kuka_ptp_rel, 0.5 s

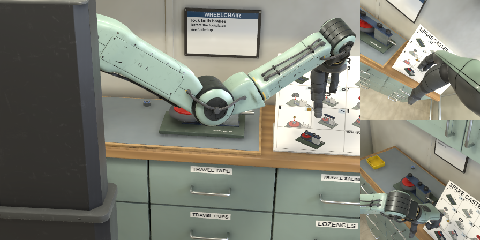R joints 69 47 72 33 -99 -53, 429 -593 1114, 0 0 -100, 100 -10 0, 94, tips 19 -1 150, 30 110 150, 8 114 150, -13 48 80. Torso joints 748. Base. Camera -1099 -354 1788, 90 8 -43, 9 -100 0

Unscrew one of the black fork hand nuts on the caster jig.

PTP_REL {A1 -9.43, A2 -8.54, A3 17.25, A4 -12.62, A5 2.99, A6 25.02}
GRIP(62.8)
SET_thumb({thumb_x 0.2, thumb_y 10.7, thumb_z -0.2})
SET_index({index_x -0.1, index_y -17.7, index_z -0.1})
SET_middle({middle_x -0.1, middle_y -17.9, middle_z 0.0})
